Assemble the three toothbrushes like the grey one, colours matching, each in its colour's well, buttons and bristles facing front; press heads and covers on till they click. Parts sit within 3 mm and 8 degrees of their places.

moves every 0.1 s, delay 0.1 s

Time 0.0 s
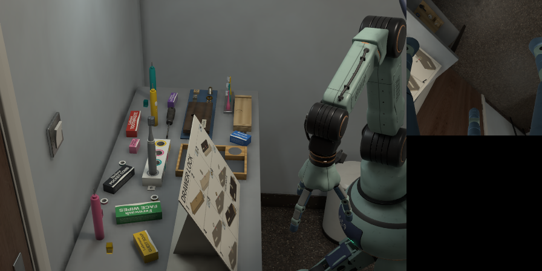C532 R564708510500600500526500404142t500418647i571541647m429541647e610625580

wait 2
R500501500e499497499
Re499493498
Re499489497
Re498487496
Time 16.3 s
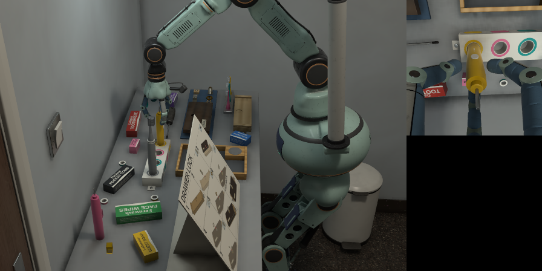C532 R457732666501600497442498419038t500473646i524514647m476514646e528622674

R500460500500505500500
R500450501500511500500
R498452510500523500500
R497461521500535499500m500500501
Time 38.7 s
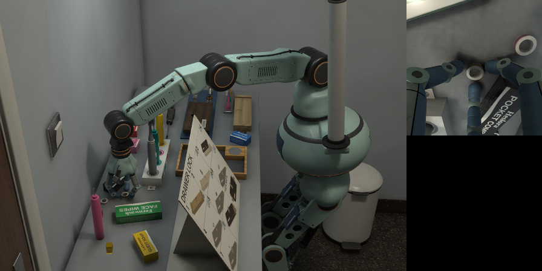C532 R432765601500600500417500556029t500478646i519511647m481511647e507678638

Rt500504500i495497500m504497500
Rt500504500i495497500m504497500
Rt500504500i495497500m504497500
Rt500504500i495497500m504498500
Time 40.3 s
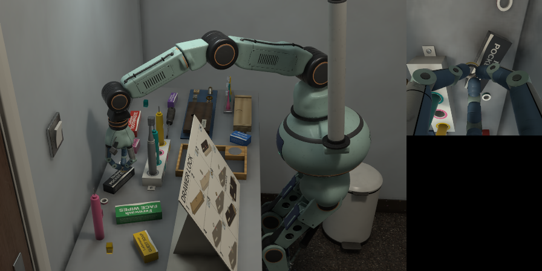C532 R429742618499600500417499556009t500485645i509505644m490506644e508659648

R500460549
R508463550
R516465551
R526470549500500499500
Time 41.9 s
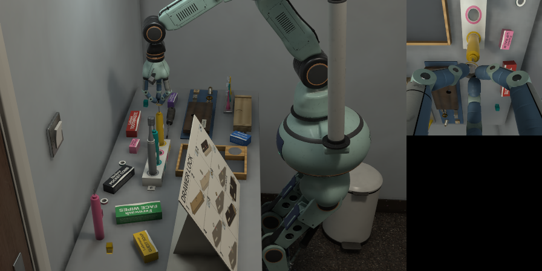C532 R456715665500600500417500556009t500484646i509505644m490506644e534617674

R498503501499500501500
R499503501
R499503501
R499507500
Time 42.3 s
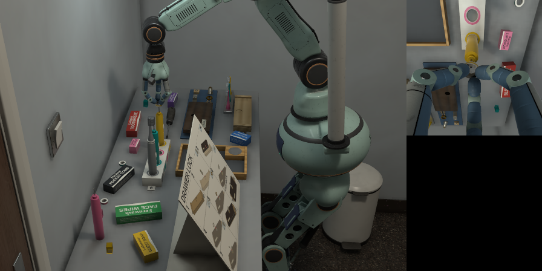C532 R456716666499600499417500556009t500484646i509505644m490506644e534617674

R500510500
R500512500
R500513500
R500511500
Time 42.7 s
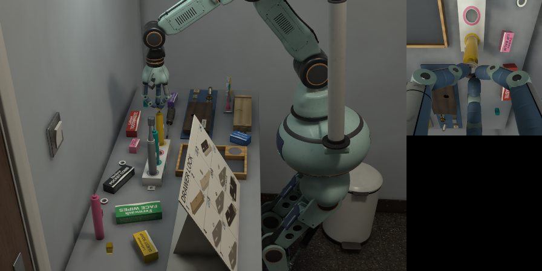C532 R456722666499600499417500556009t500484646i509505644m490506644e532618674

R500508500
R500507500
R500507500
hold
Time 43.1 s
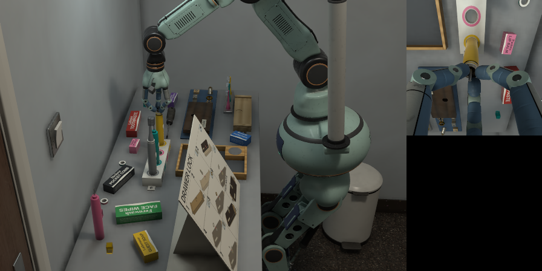C532 R456725666499600499417500556009t500484646i509505644m490506644e531619674

hold
hold
Rt500506497i493496496m507496496
Rt500499499i502501499m499500499
Rt500492501i511506502m490506502
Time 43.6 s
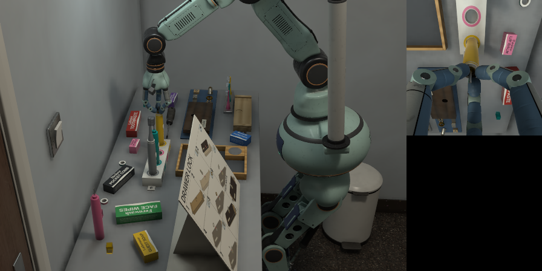C532 R456725666499600499417500556009t500484645i509505644m490506644e531619674

Rt500489501i514508502m487507502
hold
Ri507504501
Ri503502501
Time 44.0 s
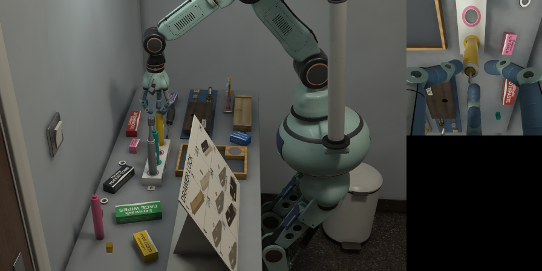C532 R456725666499600499417500556036t500473646i522513646m478513646e531619674

hold
R500494500
R500483500
R499476500
R497473498500499500500
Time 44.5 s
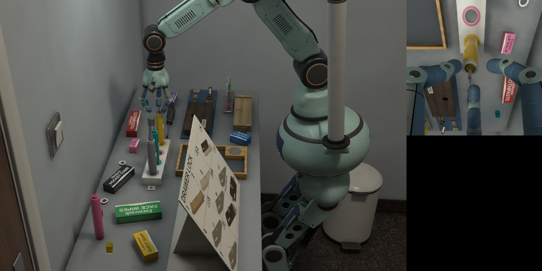C532 R455720666499600499417500556038t500473646i523514647m477513646e533618674

R490482494500497500500
R480500487500496500500
R470518482500495499500
R464532479500494499500
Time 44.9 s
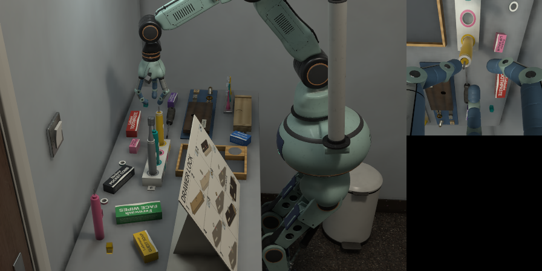C532 R449716662499600499415500553038t500473646i524514647m477513646e527623672

R462543479500492500500
R464549480500491501500
R468551481500491501500
R472549480500492501500
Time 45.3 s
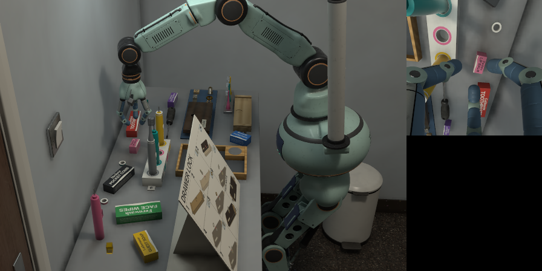C532 R433735653501600500409501542038t500473646i524514647m477513646e511643666

R477543481500493501500
R483533485500495501500
R490520491
R496509496
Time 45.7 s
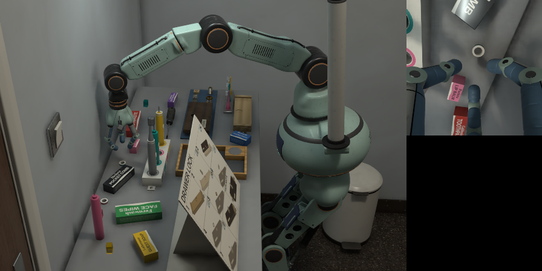C532 R424752645501600500406501534038t500473646i524514647m477513646e503660662

hold
hold
R501510500
R501520500500499500500
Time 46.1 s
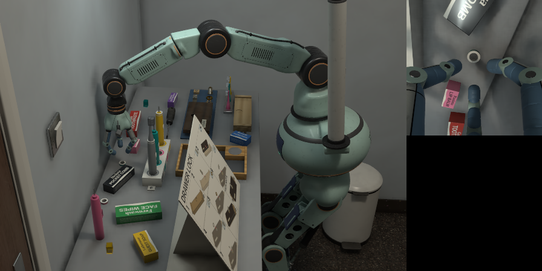C532 R424753645500600500406500534038t500473646i524514647m477513646e503660661

R501524500
R500523500
R500518500
R500513500
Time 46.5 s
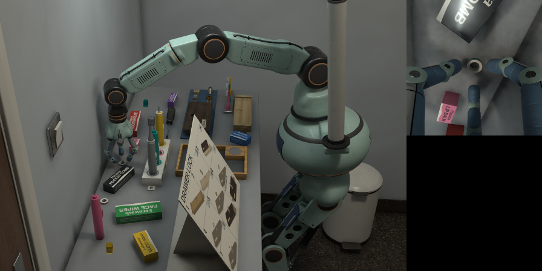C532 R424763645500600500406500533038t500473646i524514647m477513646e501666661

hold
R501502500
hold
R500500500
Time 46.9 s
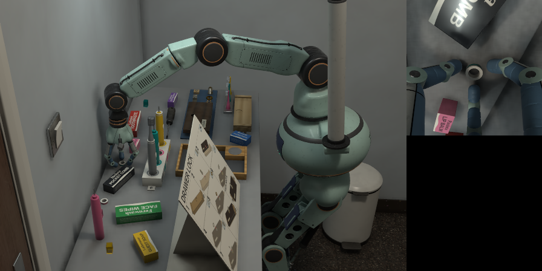C532 R424765645500600500406500533038t500473646i524514647m477513646e501667661

Rt500505500i495497500m503498500
hold
Rt500505500i495497500m503498500
Rt500505500i495497499m504498500
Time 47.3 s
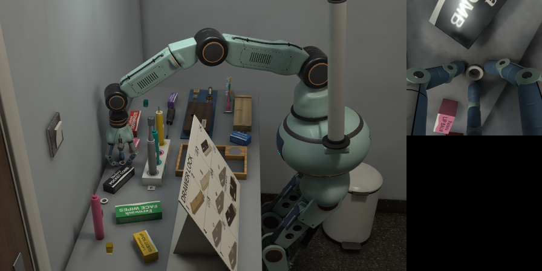C532 R424765645500600500406500533029t500478646i519511647m480511646e501667661

Rt500504500i495497499
Rt500505500i496497500m504498500
Rt500505500i496498500m504498500
Rt500505500i496498500
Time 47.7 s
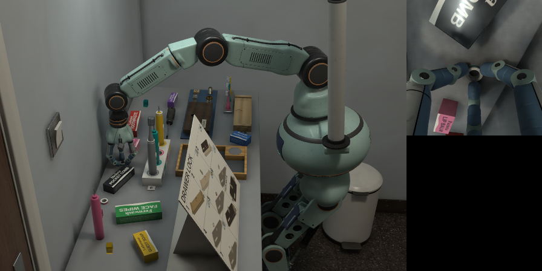C532 R424765645500600500406500533019t500483647i515508647m483510646e501667661

Rt500502499i497498498m503499499
Rt500504497i493496496m507496496
R500499500
R500489500i495497497m505497497
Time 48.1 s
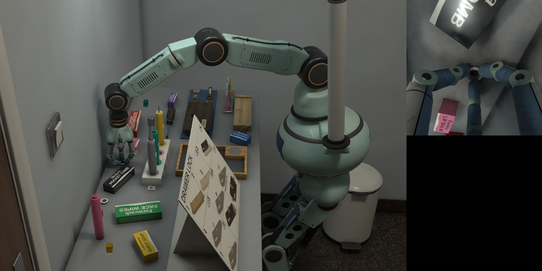C532 R424765645500600500406500533011t500487645i511506645m487508645e501666661

R501477500500501500500t500503499i496498498m504498498
R502461499500504500500t500503499i496498498m504498498
R505449498500505500500t500504499i495497498m505497498
R511443497500506500500t500505498i494496497m506497497
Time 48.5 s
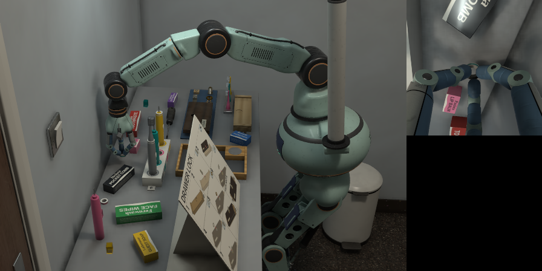C532 R425749645500600500407500537009t500487645i510506644m488507644e505656661

R516440495500507500500t500506497i493496496m507496496
R521441493500508500500i492495495m508495496
R526443492500508499500t500507496i491495494m509495495
R532450490500507499500
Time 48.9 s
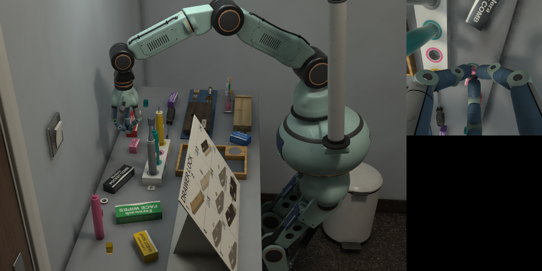C532 R435723642499600500412499548009t500487645i510506644m488507644e516637662

R537458488500507499500
R538476488500506499500i491495495
R536493488500504499500
R524506492500502499500
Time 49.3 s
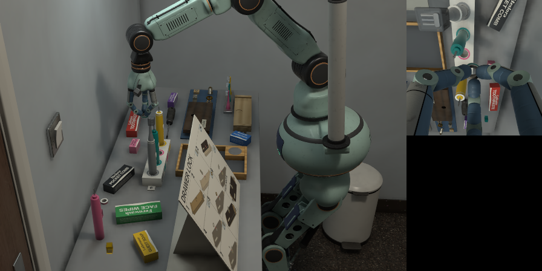C532 R451712637499600500416499555009t500487645i510506644m488507644e529622662

R512512496
R503509499500501500500
hold
R500500500
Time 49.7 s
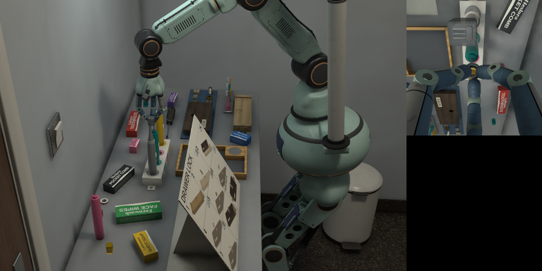C532 R454715636499600500417499556009t500487645i510506644m488507644e531621662

hold
R500501500
R501502499500500499500
R501503498
R500504499500500499500
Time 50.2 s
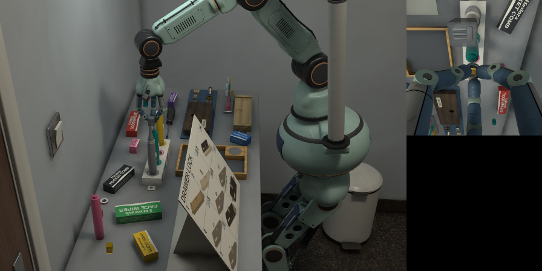C532 R454715635500600500417500556009t500487645i510506644m488507644e530622662

R500504499
R501507500
R501510500
R500512500
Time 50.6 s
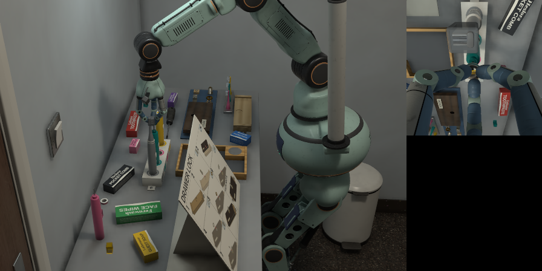C532 R455719635501600500417501556009t500487645i510506644m488507644e529623661

R500513500
R500512500
R500509500
R500507500
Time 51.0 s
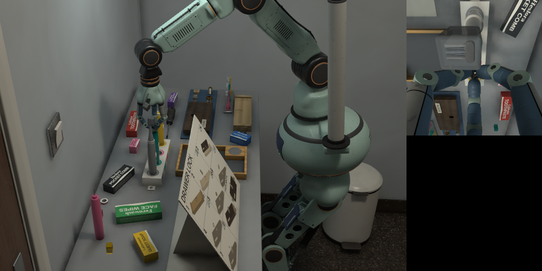C532 R454724635501600500417501556009t500487645i510506644m488507644e528624661

R500506500
hold
hold
hold
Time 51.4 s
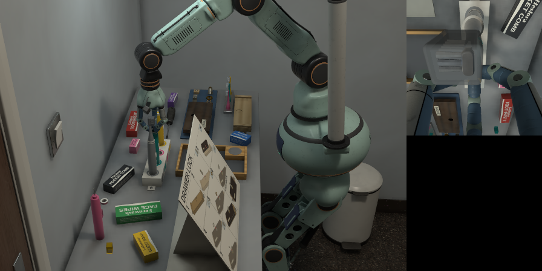C532 R454725635501600500417501556009t500487645i510506644m488507644e527625661

Rt500505497i493496495m507496496
Rt500497500i501501499m500500499
Rt500489502i510506502m492505502
Rt500486502i513508503m489507503
hold
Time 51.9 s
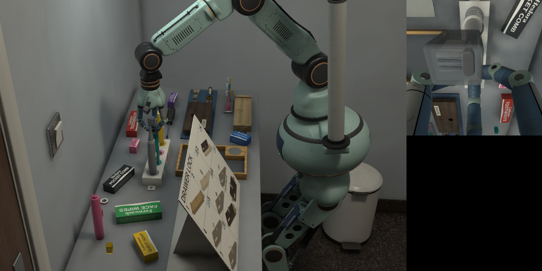C532 R454725635501600500417501556026t500478646i517510646m482511646e527625661

Rm494503501
hold
hold
R500494500i501500500
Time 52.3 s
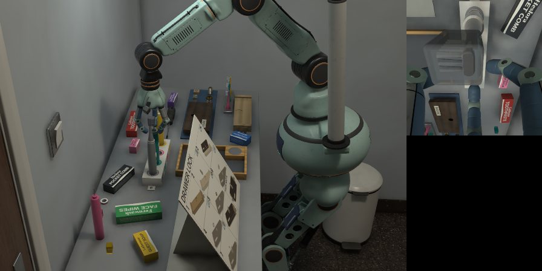C532 R454725635501600500417501556038t500473647i523513647m477514647e527625661

R500484500
R501476502500501500500
R502473505500502500500
R508478515500505500500
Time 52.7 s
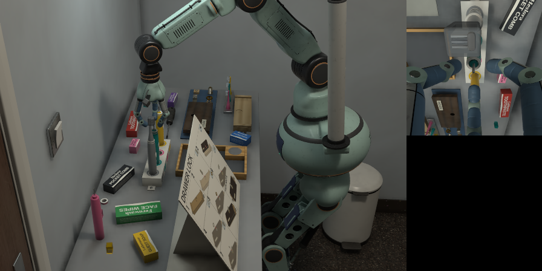C532 R455716636501600500418501557038t500473647i523513647m476514647e530621662

R517487530500509500500
R526495542500513500500
R532500549500516499500
R534502553500519499500
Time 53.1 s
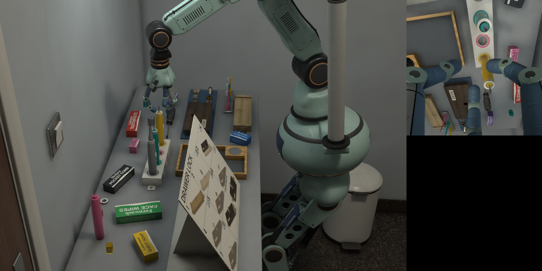C532 R466713653501600499430501572038t500473647i523513647m476514647e541612671

R533504553501520500500
R531506554501520500500
R529508555501521499500
R527510556501522499500
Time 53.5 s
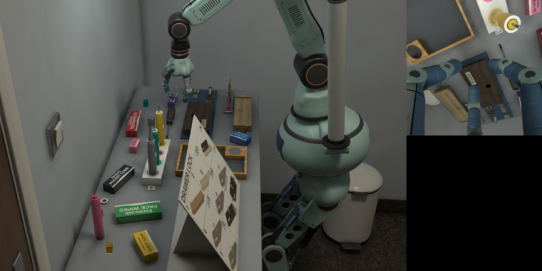C532 R481716680500600499460501591038t500473647i523513647m476514647e552606679

R526511556501522500500
R525511556501522500500
R526511557501523499500
R526511558501523499500
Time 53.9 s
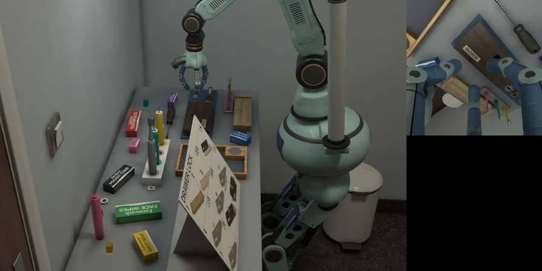C532 R491720702500600499489501599038t500473647i523513647m476514647e556605685

R525511557501523500500
R525511556501523500500
R526511557501522499500
R526511558501522499500
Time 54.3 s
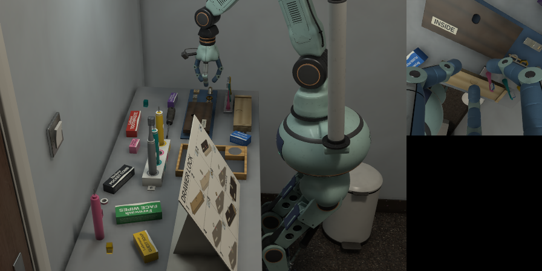C532 R502725727500600499523501597038t500473647i523513647m476514647e557605692

R525512557501521500500
R525512557501520500500
R525512557501519499500
R524513556501518499500
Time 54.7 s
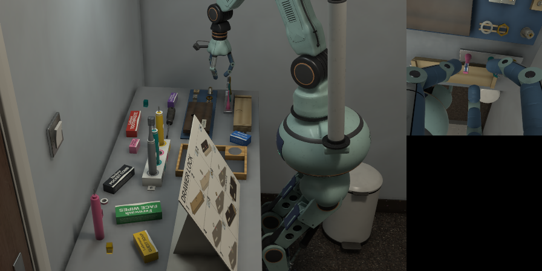C532 R515731755500600499555501584038t500473647i523513647m476514647e555609704

R523514554501517499500
R520512546501513500500
R516510535501509500500
R509506521501505499500
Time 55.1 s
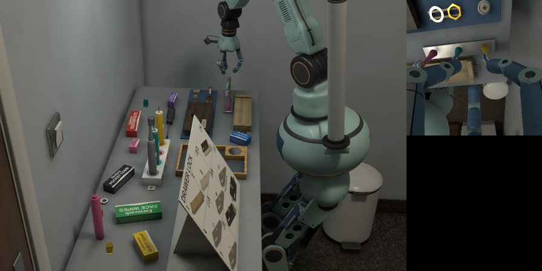C532 R523735771499600499568501573038t500473647i523513647m476514647e554614717

R503503509501502499500
hold
R500500500501500500500
hold
